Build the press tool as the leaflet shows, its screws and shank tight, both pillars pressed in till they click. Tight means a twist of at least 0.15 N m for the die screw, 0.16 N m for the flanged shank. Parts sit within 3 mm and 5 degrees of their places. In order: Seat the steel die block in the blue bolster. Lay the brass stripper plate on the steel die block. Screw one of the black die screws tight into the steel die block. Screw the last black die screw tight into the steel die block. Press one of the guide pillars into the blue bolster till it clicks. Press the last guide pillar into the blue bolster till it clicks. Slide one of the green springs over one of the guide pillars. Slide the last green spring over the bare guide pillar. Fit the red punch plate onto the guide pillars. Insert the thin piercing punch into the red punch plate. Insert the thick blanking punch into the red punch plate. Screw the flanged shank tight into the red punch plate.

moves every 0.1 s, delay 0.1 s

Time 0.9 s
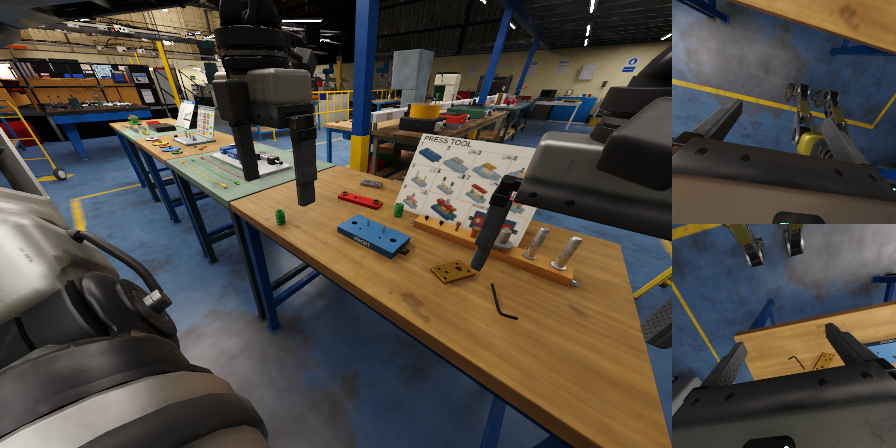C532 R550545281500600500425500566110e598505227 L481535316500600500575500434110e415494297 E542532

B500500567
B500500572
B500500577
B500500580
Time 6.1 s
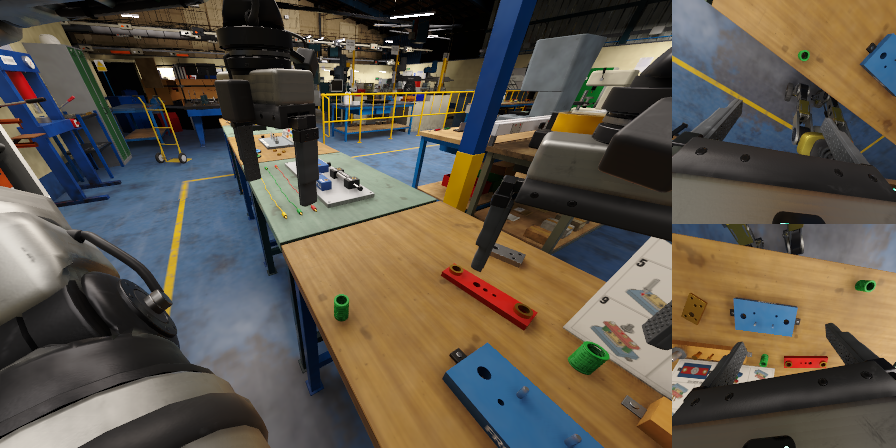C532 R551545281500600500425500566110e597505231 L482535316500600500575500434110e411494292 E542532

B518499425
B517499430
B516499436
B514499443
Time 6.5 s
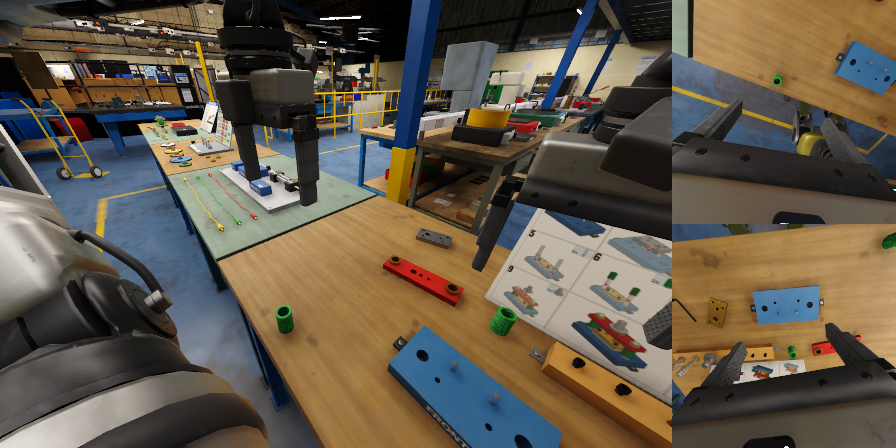C532 R551545281500600500425500566110e597505230 L482535316500600500575500434110e411494293 E542532

B512499450
L499500500 B509500459
R499500500 B507500468
L498500500 B505500478
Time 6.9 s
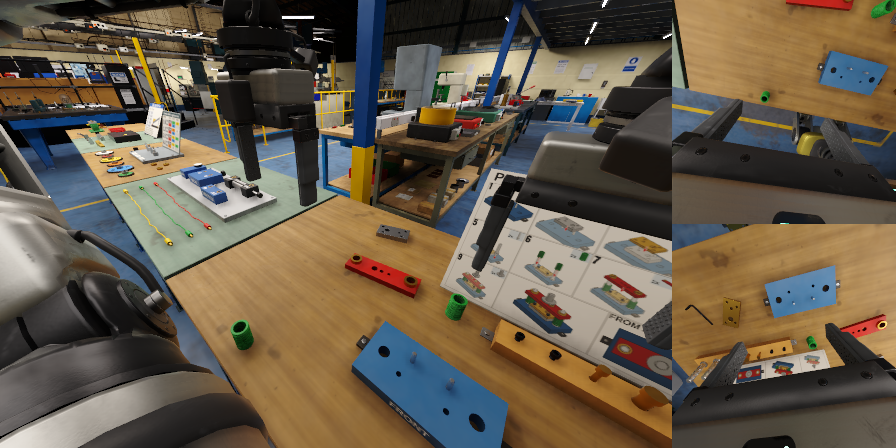C532 R551545281500600500425500566110e598506229 L482535316500600500575500434110e414494296 E542532

B503500488
L499500499
hold
hold
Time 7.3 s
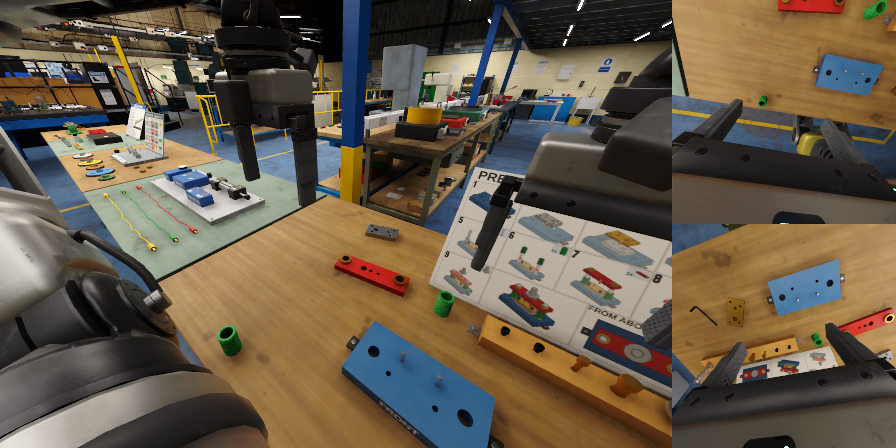C532 R551545281500600500425500566110e598505229 L481535316500600500575500434110e414494296 E542532

hold
hold
E493504
E471518
E442536
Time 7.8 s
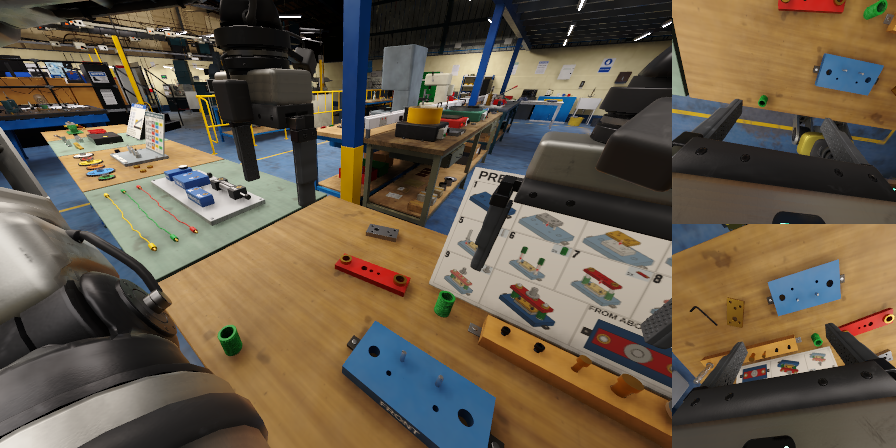C532 R550545281500600500424500565110e598505229 L481535316500600500576500435110e413494295 E541532

E420549
E419549
E440536
hold
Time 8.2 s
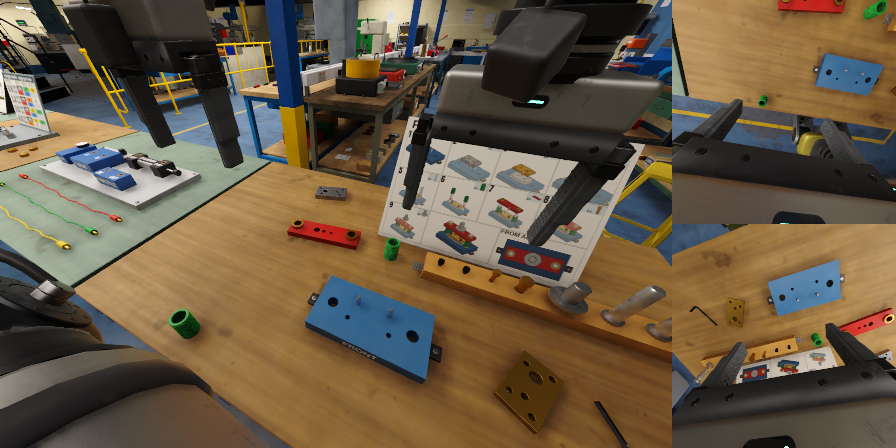C543 R530540294500600500408500539110e591500260 L453530305500600500592500461110e395489265 E523543

hold
hold
hold
hold
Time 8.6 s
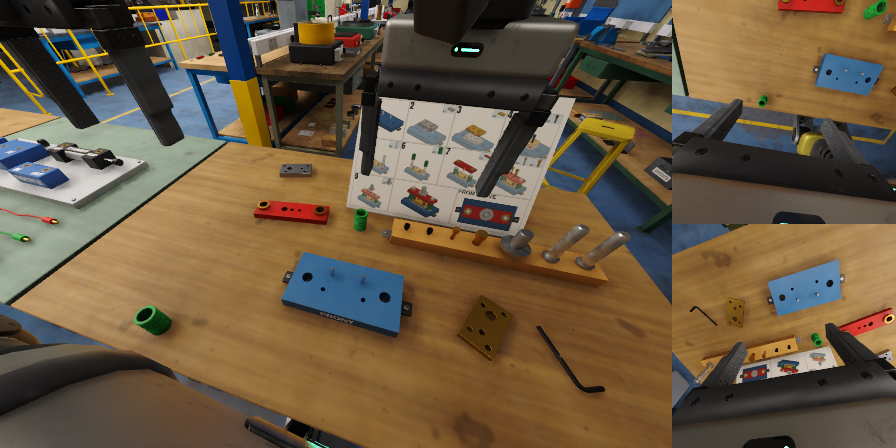C546 R524539297500600500405500532110e589499267 L447529302500600500595500468110e392488257 E519546

hold
R506506498500489500475 L493512502501499500500
R512513496500477500500 L485526504503497499500
R517518494500468500500 L479536505505495498500
R520521493500464500500 L476541506505495498500e474549498
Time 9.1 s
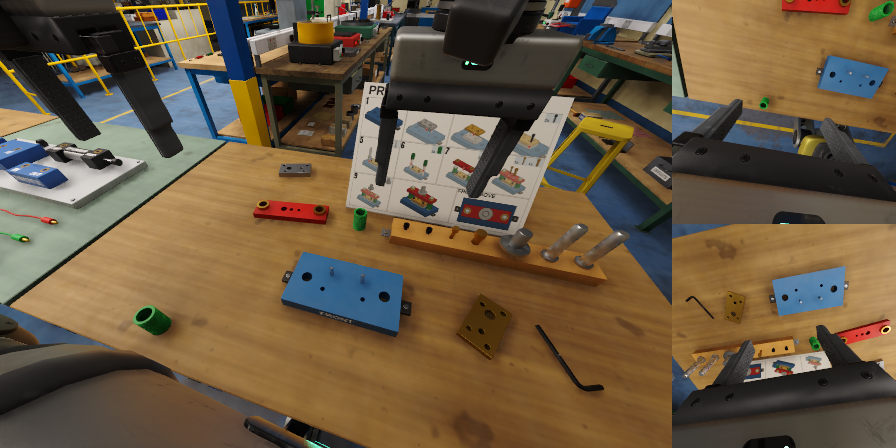C546 R527542296500600500401500516085e591502267 L444534303501600502595500470110e388493257 E519546

R522522492500461500500 L477544508505495499500e480544495
R522522492500460500500 L480544513506495500500e489521484
R522523492500459500500 L481544518506495500500e495506481
R525525491500455500500 L486544528507494499500e497509497
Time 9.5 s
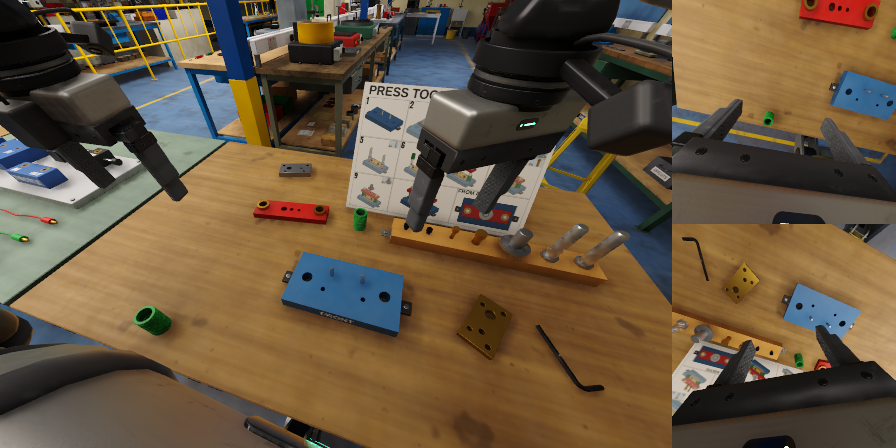C546 R536551293500600500408500461085e601512265 L435552306503599510597500477110e380510254 E519546

R526527491500451499500 L493542540507493499500e497518519
R526526492500452499500 L503533548506494499500
R524525492500456500500 L511524550505495500500
R522522492500460500500e516515482 L516515548504496500500
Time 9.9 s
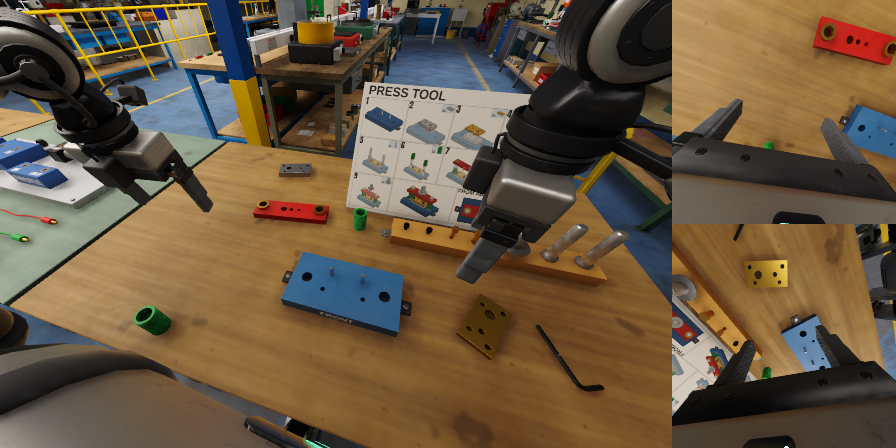C546 R547562289500600500453500412085e610523259 L432569322503598519599500486110e379517261 E519546

R520520493500463499500 L517509544503496500500e520571551
R518519494500465499500 L517506541503497500500e527551544
R521524492500461500500 L521504545503497500500
R525530491500455500500 L525506552503497500500
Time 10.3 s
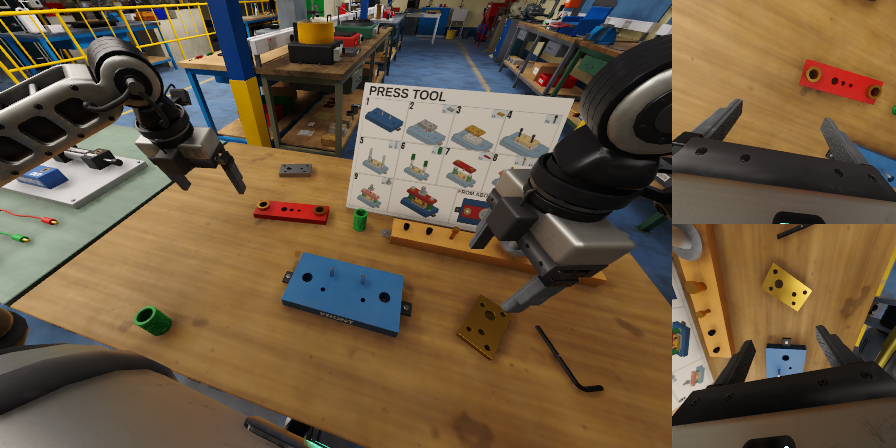C546 R556572286500600500514500401085e619532249 L440574343502597524600500490110e390548287 E519546

R524532492500456500500 L528507558503497500500
R519532493500463500500 L527507559504497500500
R513526495500475500500 L527507559504497500500
R506518498500488500500 L527507560504497500500
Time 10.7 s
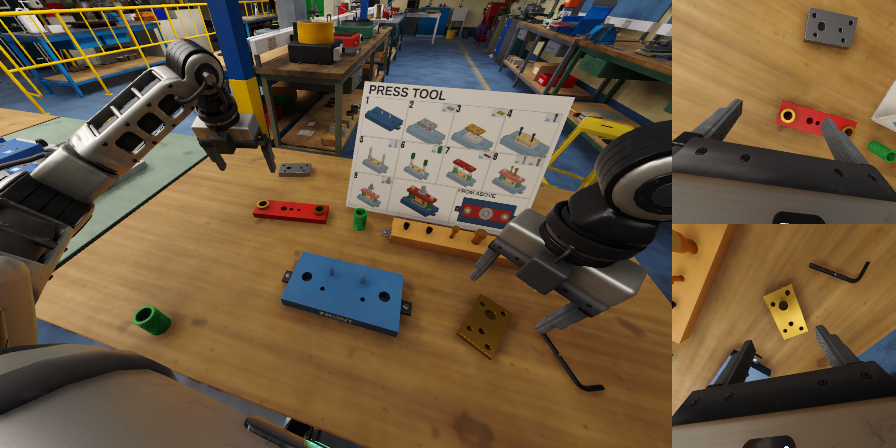C546 R565584283500600500563500422085e623538240 L450577364502596528600500494110e405554301 E519546

R502510500500496500500 L527508560504497500500
R500505500 L526509559504497499500
L523513553503497499500
R500501500 L519518544503497500500
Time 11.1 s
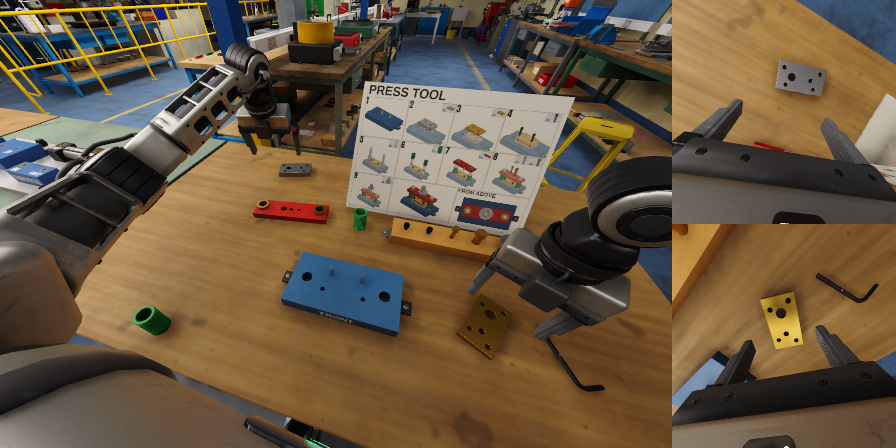C546 R567589282500600500571500430085e624540238 L463580392500594533600500499110e432549315 E519546

L513519529
L506516514
L501512505501499499500
L499508502
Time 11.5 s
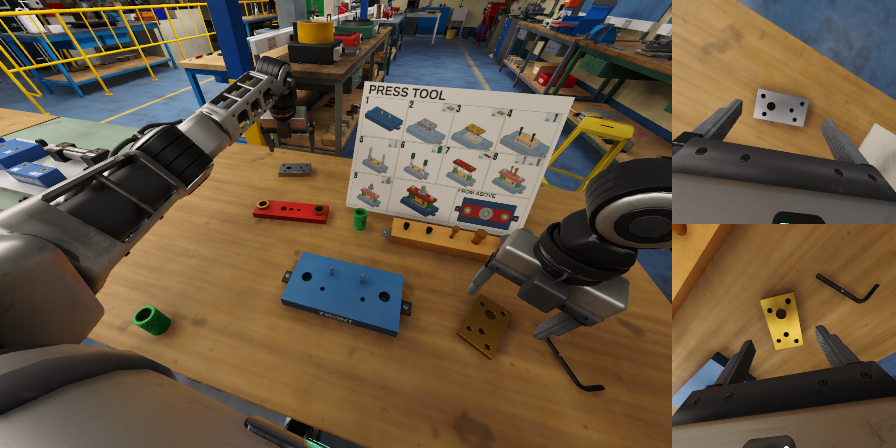C546 R567590282500600500571500430085e624540238 L468586403499594535600501501110e442547318 E519546

L499504501
L500502500
hold
hold
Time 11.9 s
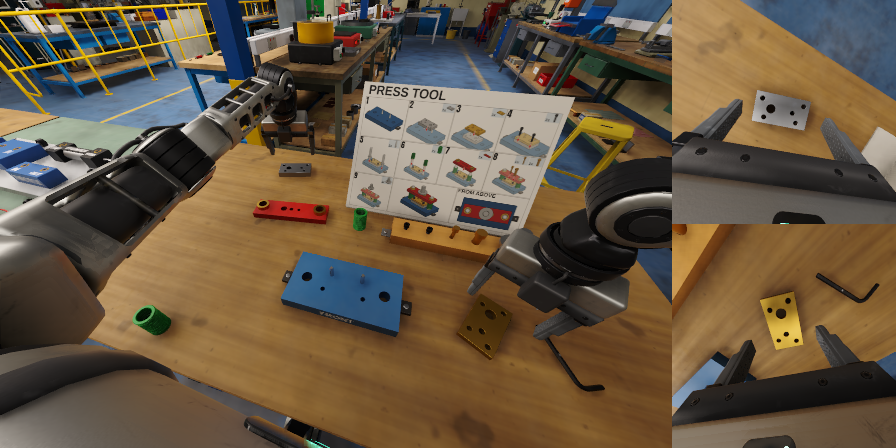C546 R567590282500600500571500430085e624540238 L468588403499594535600500501110e442548317 E519546

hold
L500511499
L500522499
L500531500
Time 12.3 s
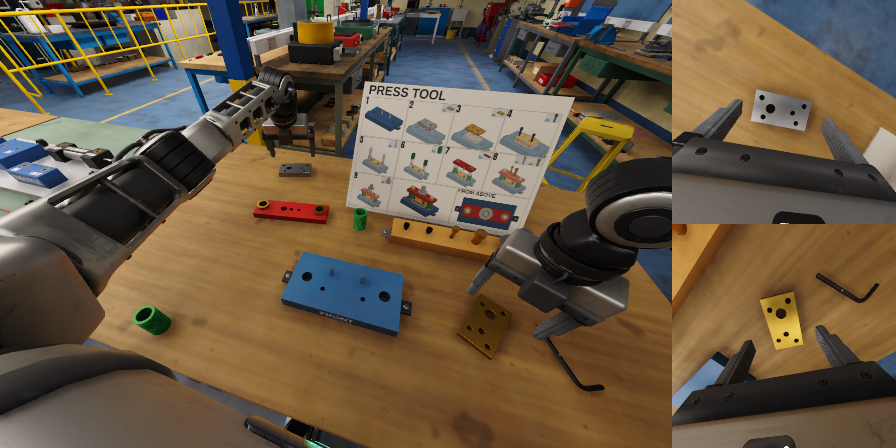C546 R567590282500600500571500430085e624540238 L468592403499594535600500501110e442548317 E519546

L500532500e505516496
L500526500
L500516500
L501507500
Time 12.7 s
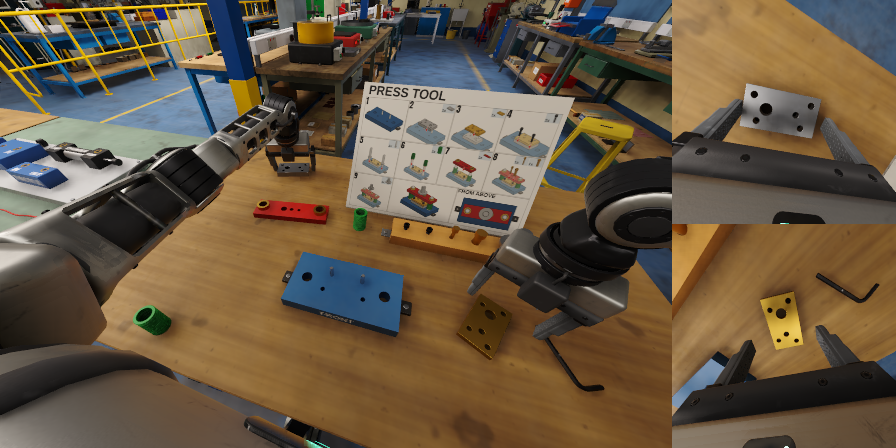C546 R567590282500600500571500430085e624540238 L467604403499594535600501502110e443555316 E519546

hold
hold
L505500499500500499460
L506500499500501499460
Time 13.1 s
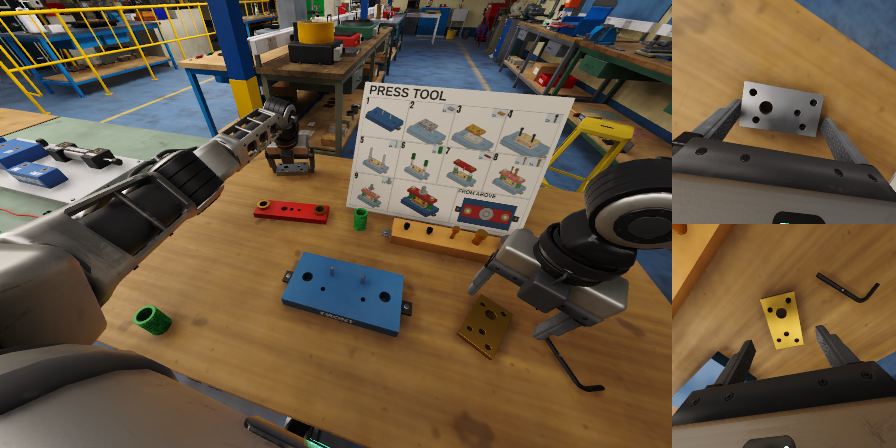C546 R567590282500600500571500430085e624540238 L467604403498594535600501502109e443555316 E519546

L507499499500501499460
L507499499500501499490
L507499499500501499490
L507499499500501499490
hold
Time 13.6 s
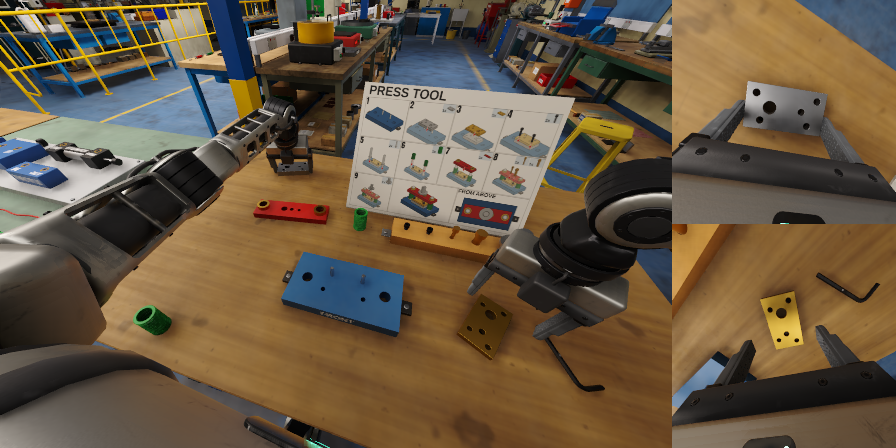C546 R567590282500600500571500430085e624540238 L466604403498593536600501503101e443555316 E519546

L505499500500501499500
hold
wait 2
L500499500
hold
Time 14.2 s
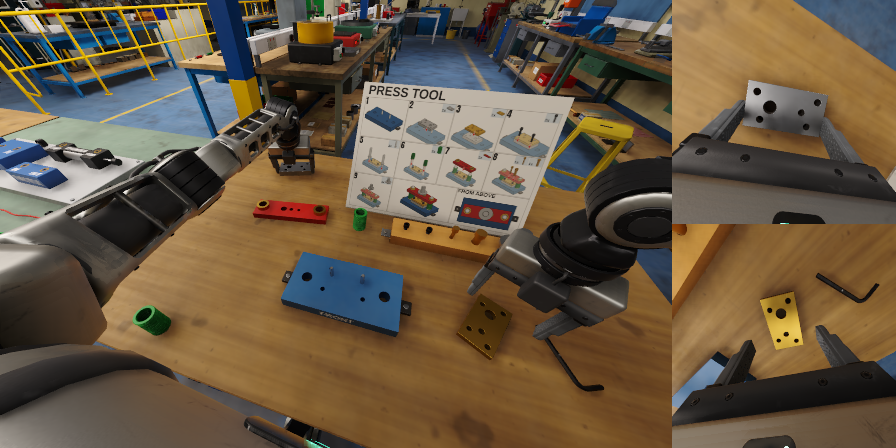C546 R567590282500600500571500430085e624540238 L468605403499594535600501502100e444555316 E519546

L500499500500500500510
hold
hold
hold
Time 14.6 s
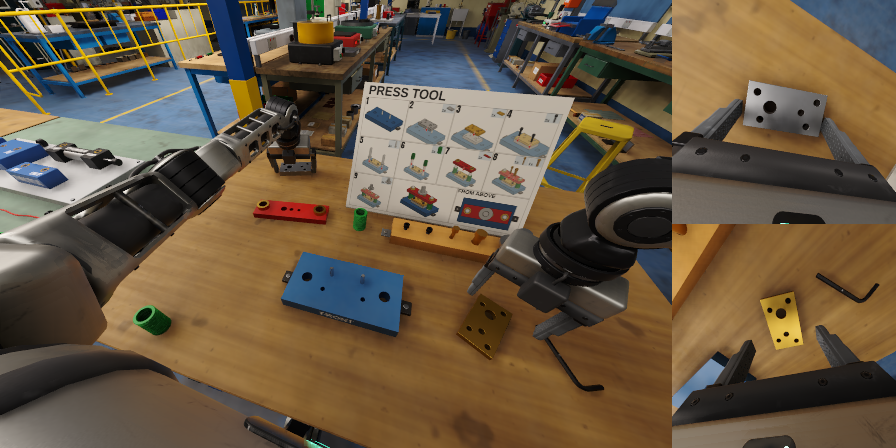C546 R567590282500600500571500430085e624540238 L468604403499593536600501502110e444555316 E519546

L500493500
L500480500
L500469501
L499464503500498499500
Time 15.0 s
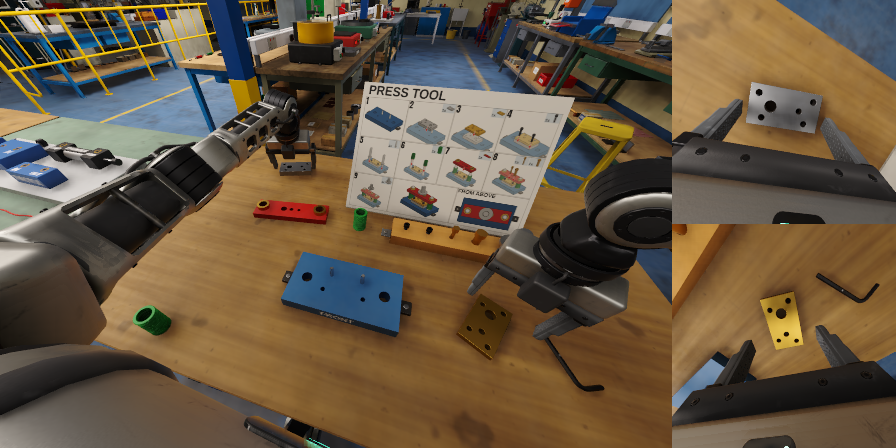C546 R567590282500600500571500430085e624540238 L468599403499593535600500502110e443554316 E519546

L499470505
L500483504500498500500
L500495503
L500500502
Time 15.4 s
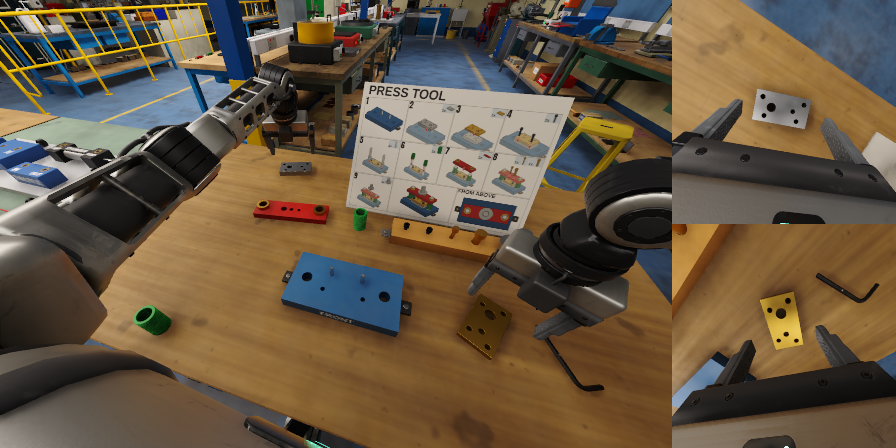C546 R567590282500600500571500430085e624540238 L468588405499593535600500504110e445547318 E519546

L500502501
hold
hold
hold
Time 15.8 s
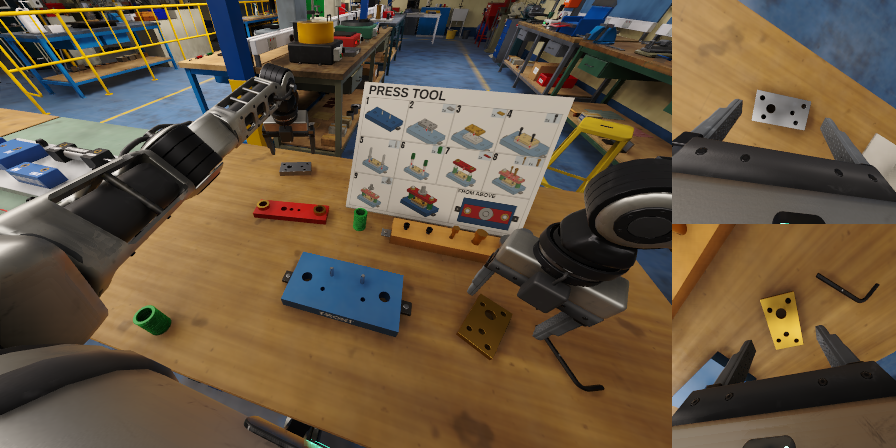C546 R567590282500600500571500430085e624540238 L468589405498593536600500504110e445547318 E519546

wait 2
L500511500500499500500
L500522500
L500531500
L500531500
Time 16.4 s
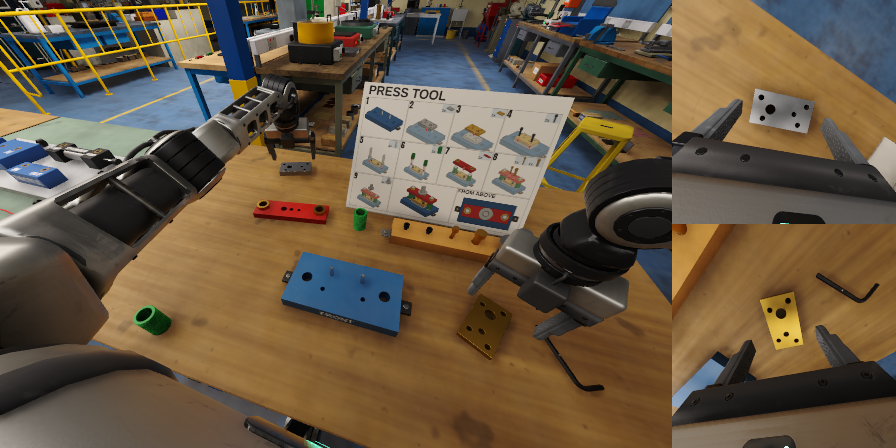C546 R567590282500600500571500430085e624540238 L468597405498593535600500505110e446550317 E519546

L500525500
L500515500
hold
L500502500
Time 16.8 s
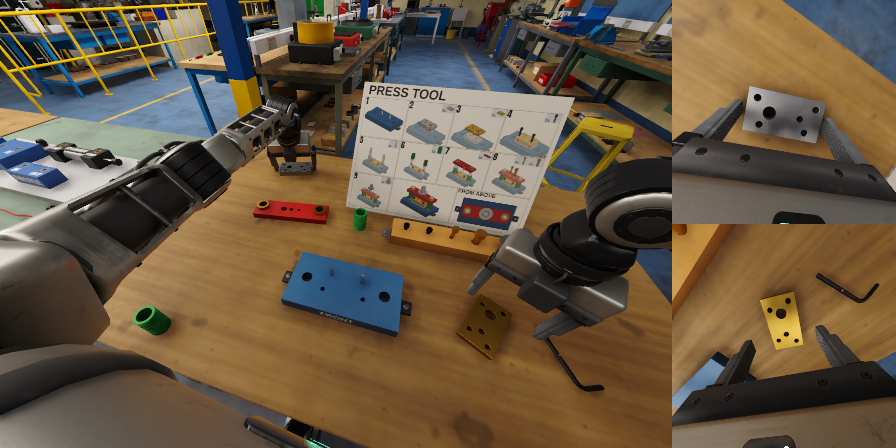C546 R567590282500600500571500430085e624540238 L468604405498594535600500505110e447552317 E519546

hold
L500499500499500500460
L500499500499500500460
L500499500500500500460
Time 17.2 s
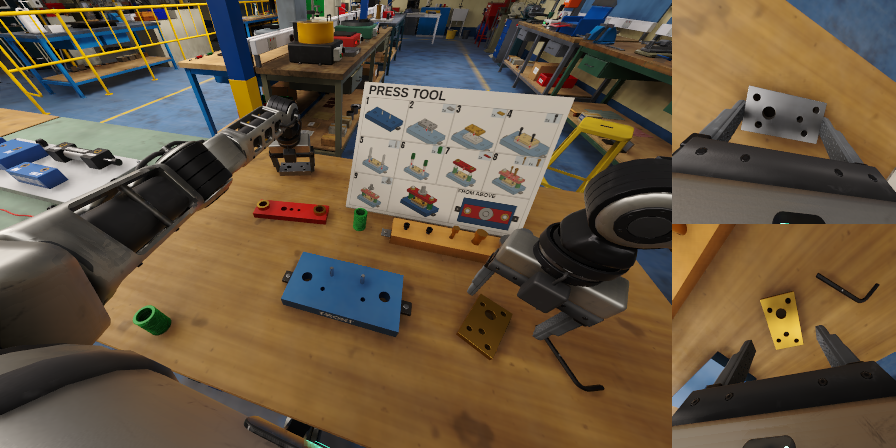C546 R567590282500600500571500430085e624540238 L468604405498594535600500505099e448552317 E519546

L500499500500500500490
L500499500500500500490
L500499500500500500490
hold
hold
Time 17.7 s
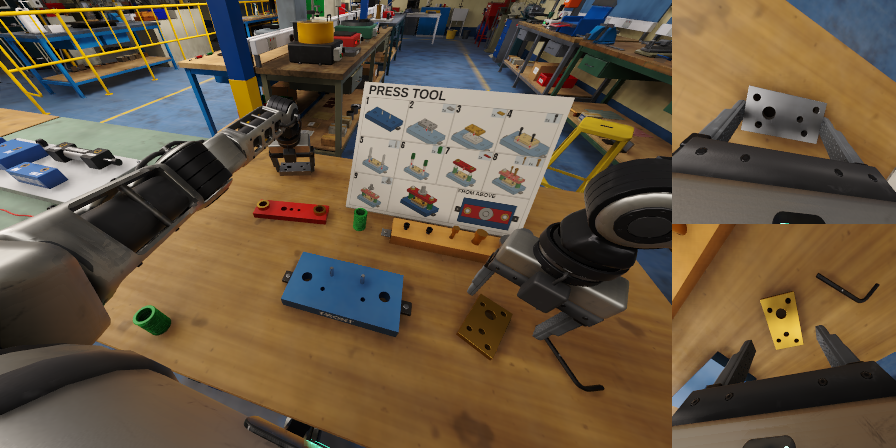C546 R567590282500600500571500430085e624540238 L468604405498594535600500505100e447552317 E519546

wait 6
L500485499500499500500
L501472496500497500500
L506463485501488500500
L510462470501478500500e484507498
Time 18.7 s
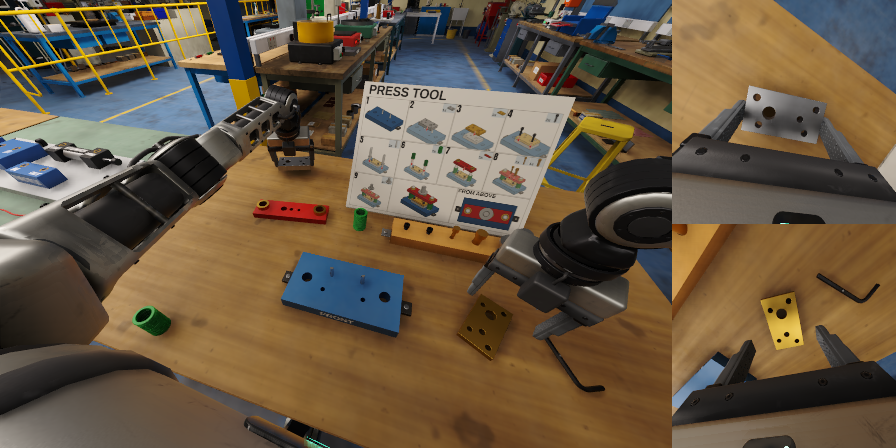C546 R567590282500600500571500430085e624540238 L468597403497594534600500509100e446551317 E519546

L512469457500468500500e488511496
L514480448500460500500e491506497
L517490441500455500500e493499499
L518493439500454500500e496492501
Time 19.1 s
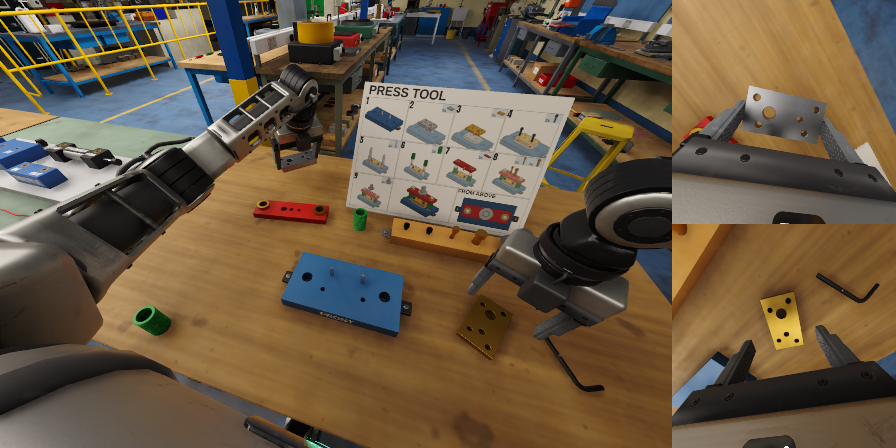C546 R567590282500600500571500430085e624540238 L475587381478594527578500563100e439553315 E519546

L519494440500456500500e500490502
L518494443500458500500e501479505
L518494444500459500500e499468506
L517494443500457500500e499465505
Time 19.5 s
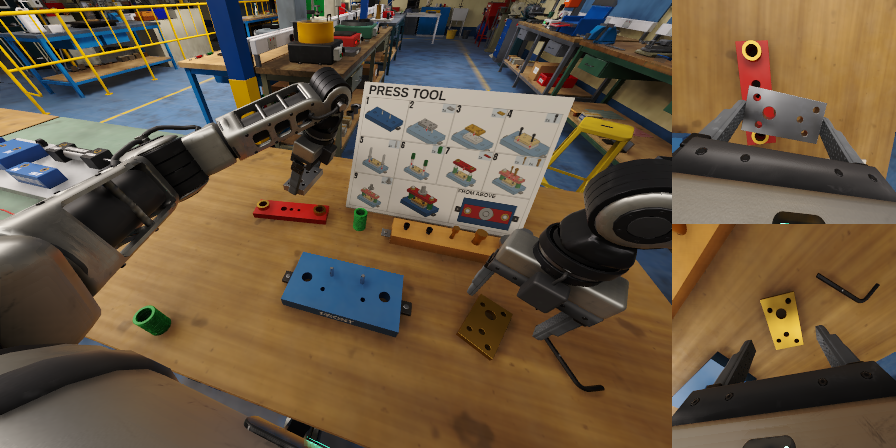C546 R567590282500600500571500430085e624540238 L482585360467594512533500594100e439549317 E519546

L519495440499456500500e502473503
L521494438499455500500e504480502
L523494437500454500500e504478502
Re500499500 L523493437500453500500e501473500
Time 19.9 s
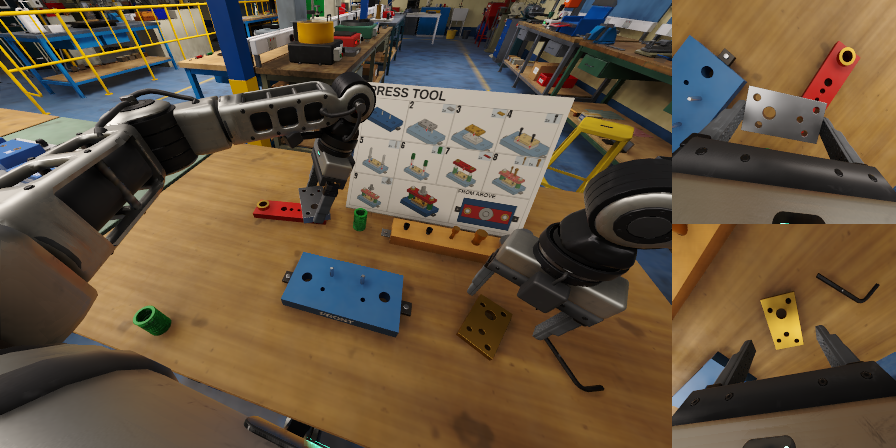C546 R567590282500600500571500430085e624540238 L490584335467594490470500595100e439538318 E519546

L524494438499454500500e499469499
L524496438499454500500e499473498
L523499442499456500500e499488499
L519505453499464500500e499502500
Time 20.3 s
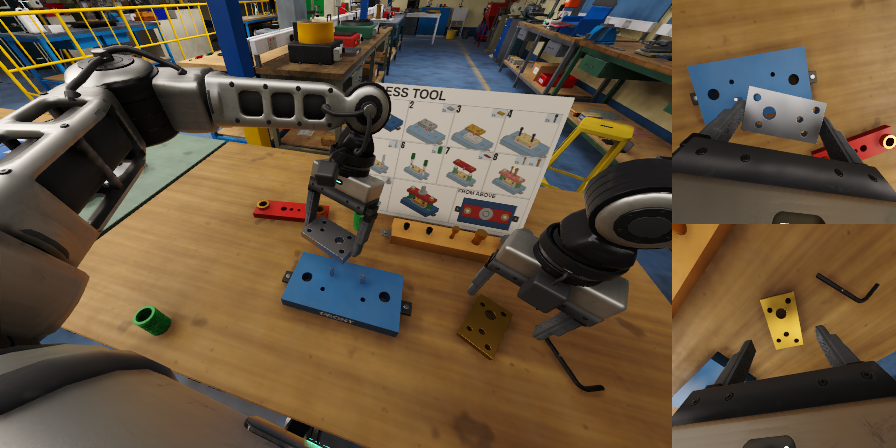C546 R567590282500600500571500430085e624540238 L500583309480594472417499556100e439526318 E519546

L514510467498474500500e499508500
L508511482499486500500e500510501
L504507493499494500500e500507500
L502504499
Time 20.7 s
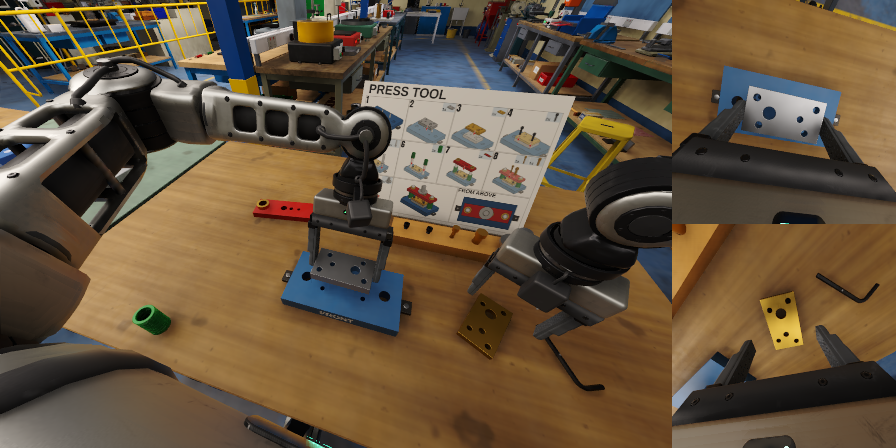C546 R567590282500600500571500430085e624541238 L505587297490594467404500528100e438530318 E519546

L501503500
hold
hold
L500499500
hold
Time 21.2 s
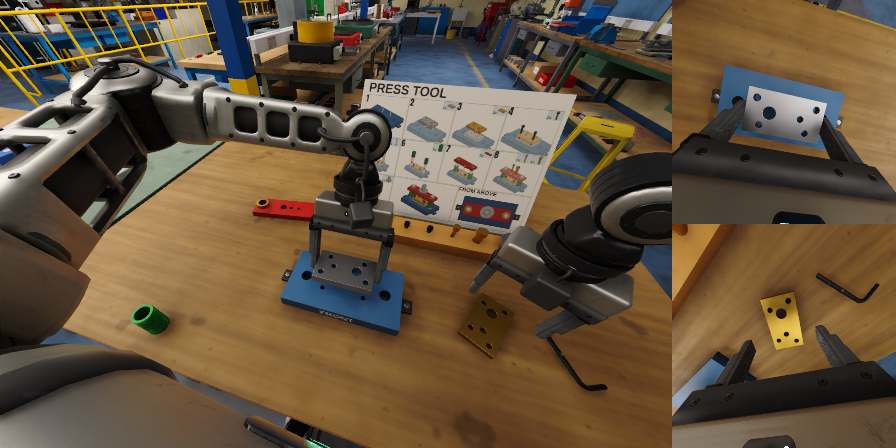C546 R567588282500600500571500430085e624539238 L505587297490594466404500527100e439528318 E519546

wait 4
L500499500
hold
hold
hold
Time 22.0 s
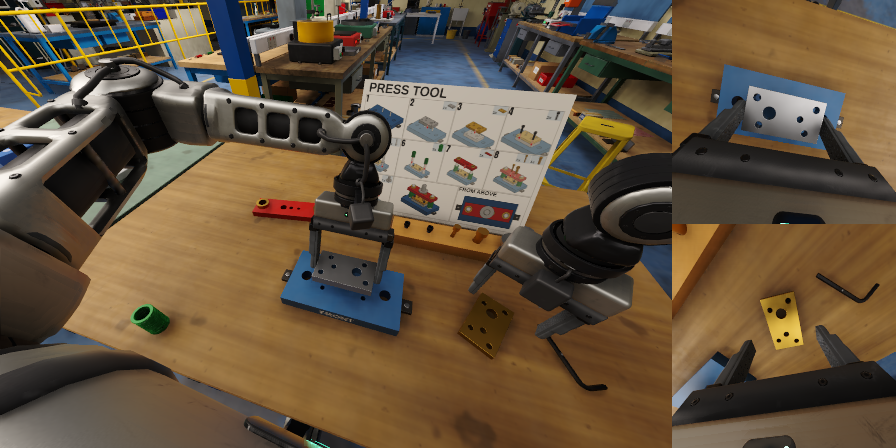C546 R567588282500600500571500430085e624539238 L505587297490594466404500527100e439529318 E519546

L500505499
L500511499501500499500
L500514499
L500513500500500500500
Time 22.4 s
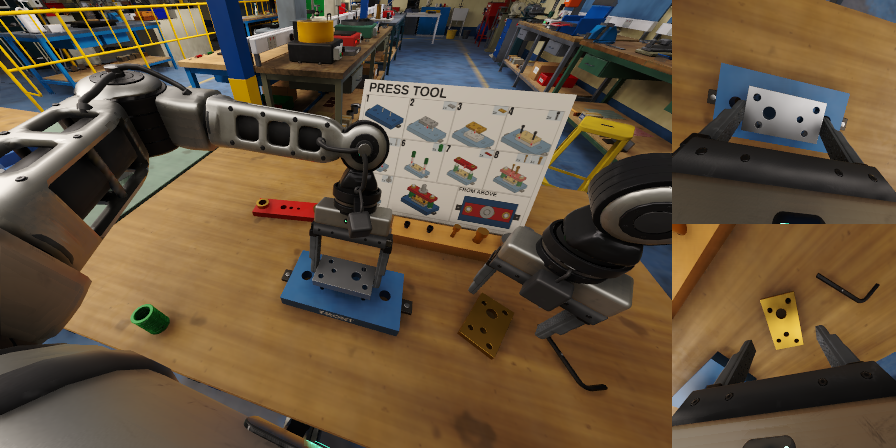C546 R567588282500600500571500430085e624539238 L505591297491594467404500527100e439530318 E519546

L500514500
L500513499
L500507499
L500501499
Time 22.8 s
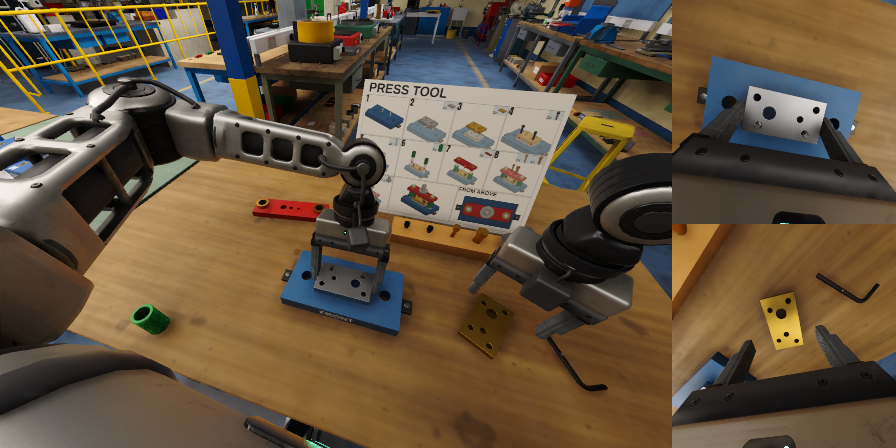C546 R567588282500600500571500430085e624539238 L505597297491594467404500527100e439533318 E519546

hold
hold
R500510500
R500521500
R500530500
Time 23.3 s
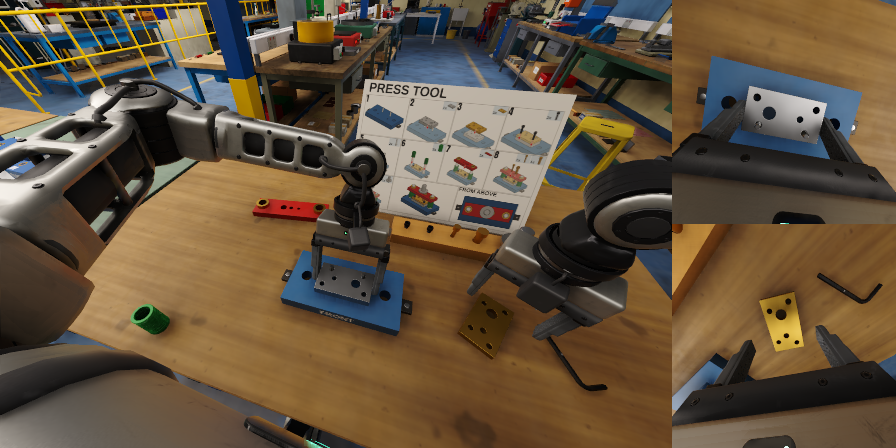C546 R567593282500600500571500430085e624541238 L505597297491594466404500527100e439533318 E519546

R500532500500500499500
R500524500
R500514500
R500506500
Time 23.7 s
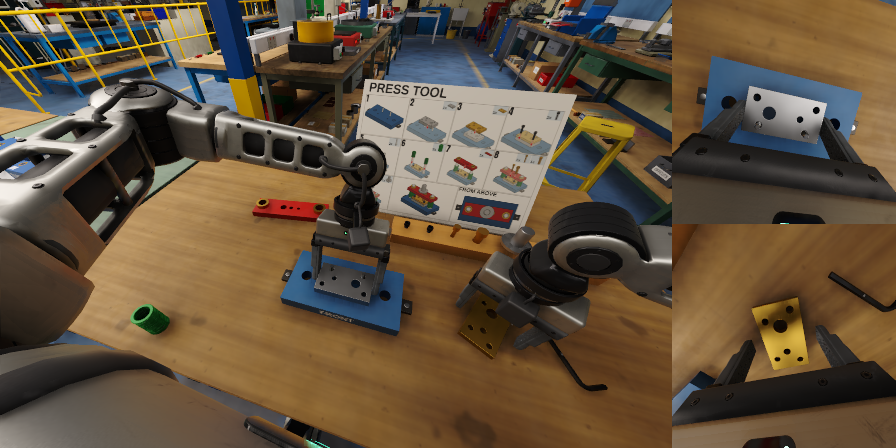C546 R567603282500600500571500430085e623545238 L505597297491594466404500527100e439533318 E519546

hold
hold
R500500499500500500460
R500500499500500500460
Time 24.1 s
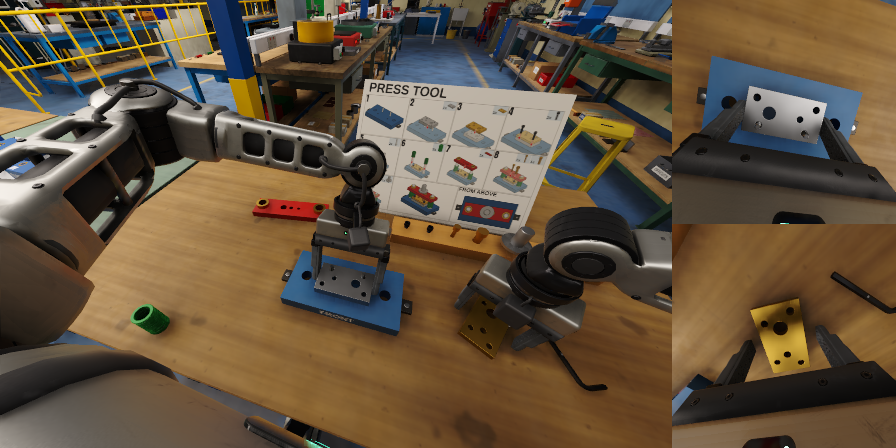C546 R567604282500600500571500430064e623546238 L505597297491594466404500527100e439533318 E519546

R500500500500500500460
R500500500500500500490
R500500500500500500490
R500500500500500500490
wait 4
R499485500 L500502499501500500510
R496469501500501500500 L500500499
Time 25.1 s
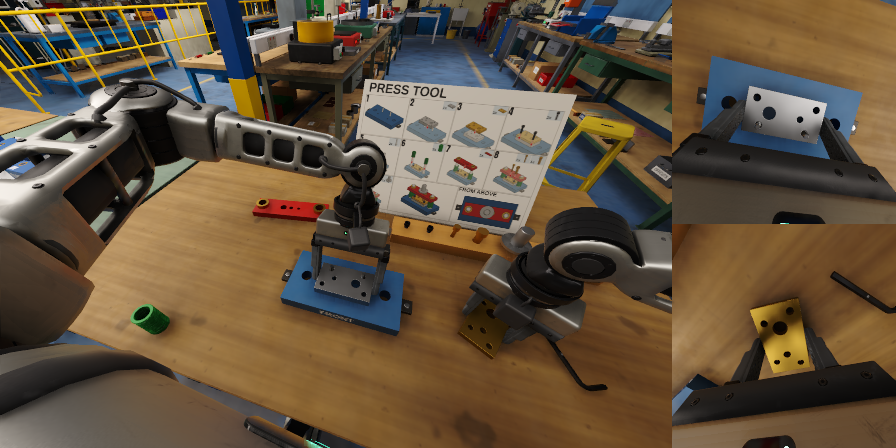C546 R567603282501600500571499430055e623546238 L505597297491594466404500527101e439533318 E519546

R481459505500503500500 L499489500
R464458509500507500500 L497477502
R448469513500513500500e470487552 L487470513502500499500
R439482515500519500500e462492555 L475471524504500498500
